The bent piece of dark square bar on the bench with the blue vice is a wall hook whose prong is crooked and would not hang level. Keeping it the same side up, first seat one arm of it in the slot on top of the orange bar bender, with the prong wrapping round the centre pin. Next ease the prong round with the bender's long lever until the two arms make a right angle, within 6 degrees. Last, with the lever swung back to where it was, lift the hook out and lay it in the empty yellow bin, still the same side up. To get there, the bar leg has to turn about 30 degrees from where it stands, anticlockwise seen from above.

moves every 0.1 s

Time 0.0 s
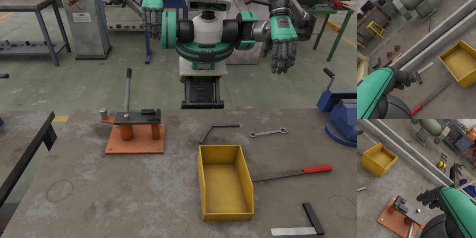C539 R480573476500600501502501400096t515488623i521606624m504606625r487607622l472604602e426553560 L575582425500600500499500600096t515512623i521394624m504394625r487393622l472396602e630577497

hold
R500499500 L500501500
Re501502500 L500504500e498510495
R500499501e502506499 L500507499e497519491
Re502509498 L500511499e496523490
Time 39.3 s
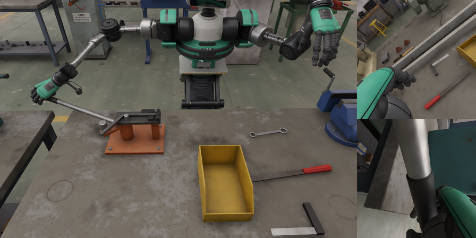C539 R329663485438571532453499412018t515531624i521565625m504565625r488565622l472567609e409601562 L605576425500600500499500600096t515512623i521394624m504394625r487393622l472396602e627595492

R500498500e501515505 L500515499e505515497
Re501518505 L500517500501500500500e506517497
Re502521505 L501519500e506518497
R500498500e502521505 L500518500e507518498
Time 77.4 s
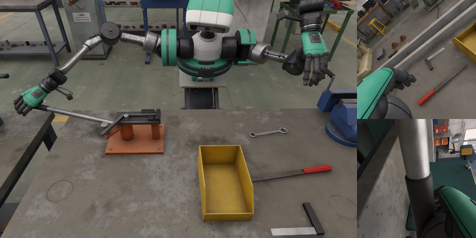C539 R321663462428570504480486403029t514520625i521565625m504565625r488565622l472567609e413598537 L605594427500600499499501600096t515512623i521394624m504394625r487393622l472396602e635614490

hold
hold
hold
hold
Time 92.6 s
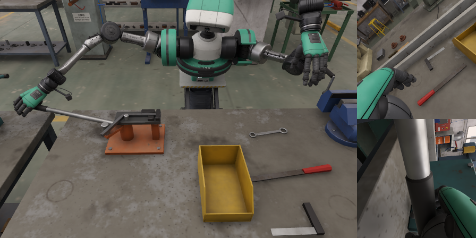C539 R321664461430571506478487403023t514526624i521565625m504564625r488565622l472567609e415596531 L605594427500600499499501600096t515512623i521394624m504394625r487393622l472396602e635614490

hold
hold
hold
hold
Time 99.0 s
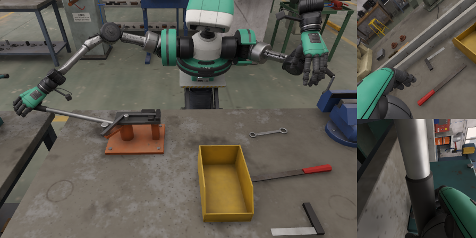C539 R320664461430571506479487403024t515526624i521565625m504564625r488565622l472567609e415596531 L605594427500600499499501600096t515512623i521394624m504394625r487393622l472396602e635614490

hold
hold
hold
hold
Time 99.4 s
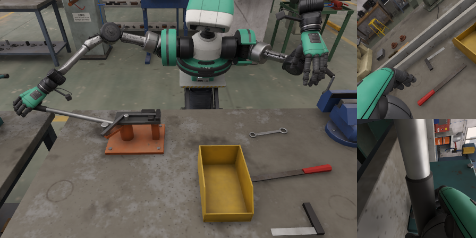C539 R320664461430571506479487403024t514526624i521565625m504564625r488565622l472567609e415596531 L605594427500600499499501600096t515512623i521394624m504394625r487393622l472396602e635614490

hold
hold
hold
hold
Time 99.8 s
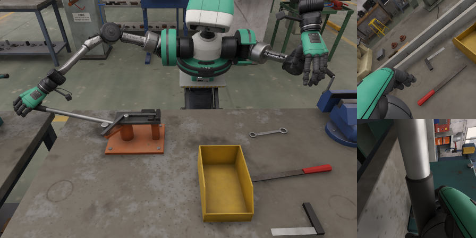C539 R320664461430571506479487403024t514526624i521565625m504564625r488565622l472567609e415596531 L605594427500600499499501600096t515512623i521394624m504394625r487393622l472396602e635614490

hold
hold
Rt503528493
hold
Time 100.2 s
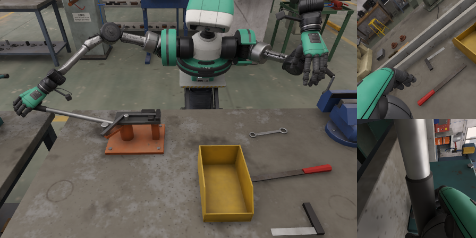C539 R320664461430571506479487403024t514526624i521565625m504564625r488565622l472567609e415596531 L605594427500600499499501600096t515512623i521394624m504394625r487393622l472396602e635614490

hold
R503499482
hold
hold
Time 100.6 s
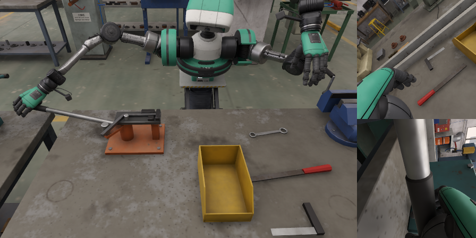C539 R320664461430571506479487403024t514526624i521565625m504564625r488565622l472567609e415596530 L605594427500600499499501600096t515512623i521394624m504394625r487393622l472396602e635614490

hold
hold
hold
hold
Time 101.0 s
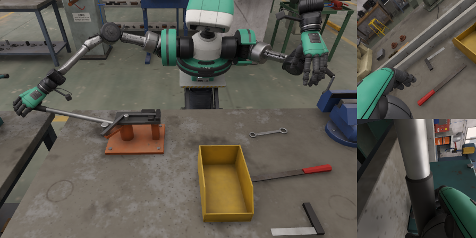C539 R320664461430571506479487403024t514526624i521565625m504564625r488565622l472567609e415596530 L605594427500600499499501600096t515512623i521394624m504394625r487393622l472396602e635614490

hold
hold
Rt504528493
hold
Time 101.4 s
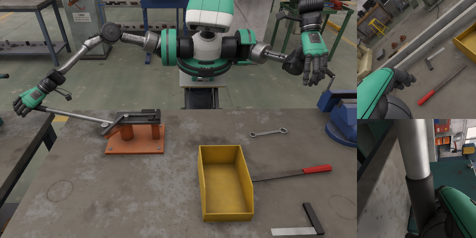C539 R320664461430571505479487403024t514526624i521565625m504564625r488565622l472567609e415596530 L605594427500600499499501600096t515512623i521394624m504394625r487393622l472396602e635614490

hold
hold
hold
hold
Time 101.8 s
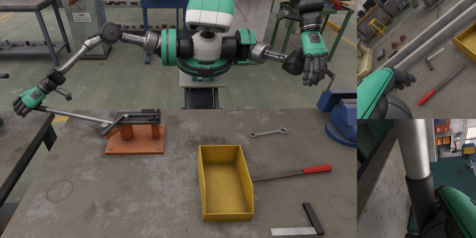C539 R320664461430571506479487403024t515526624i521565625m504564625r488565622l472567609e415596530 L605594427500600499499501600096t515512623i521394624m504394625r487393622l472396602e635614490

hold
hold
hold
hold
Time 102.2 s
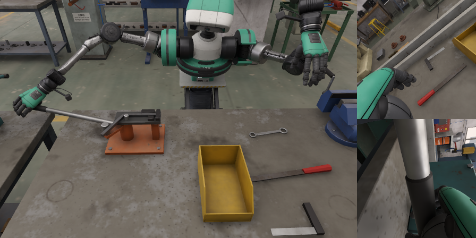C539 R320664461430571506479487403024t515526624i521565625m504564625r488565622l472567609e415596530 L605594427500600499499501600096t515512623i521394624m504394625r487393622l472396602e635614490

hold
hold
hold
hold
